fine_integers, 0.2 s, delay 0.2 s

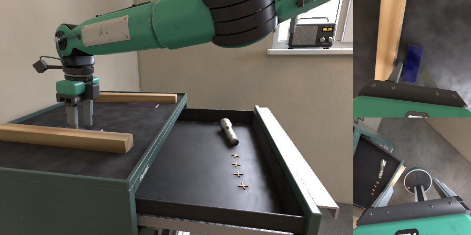R 500 31 1224, 0 0 -100, 0 -100 0, 110. L 578 766 981, 7 8 -99, 70 -71 -1, 53. Camera -18 871 1182, 78 -53 -32, -57 -82 -1
50007,3057,122448,31397,-19,-38,11000,57832,76645,98110,-28585,-11749,-1538,5299

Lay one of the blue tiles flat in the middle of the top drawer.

50007,3054,122446,31407,-19,-22,11000,57798,76687,97416,-28580,-11756,-1543,5299
